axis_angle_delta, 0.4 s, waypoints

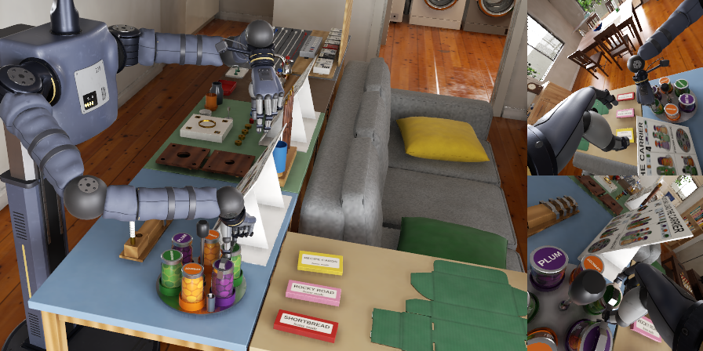R 563 -66 116, 0 0 -100, -13 99 0, 38, tips 14 10 124, 17 82 125, 6 45 63, -10 43 56, -22 42 51. L 562 75 414, 0 0 -100, -58 82 0, 66, tips 15 -6 124, 24 -87 125, 6 -88 125, -10 -40 66, -21 -39 60. Base. Camera 1057 -1274 1034, -29 83 -48, 93 36 7

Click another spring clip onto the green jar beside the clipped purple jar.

right position: 0.0 0.0 1.0; rotation: -0.54 0.77 0.33 0.1; gripper: 4.6; thumb: 0.1 -0.5 0.0; index: -0.1 0.5 0.0; middle: 0.0 -0.1 0.7; ring: 0.0 -0.3 0.3; little: 0.0 -0.2 0.4
left position: 0.0 0.0 0.0; gripper: 6.6; thumb: 0.0 0.0 0.0; index: 0.0 0.0 0.0; ring: 0.0 0.0 -0.1; little: 0.0 0.0 0.0
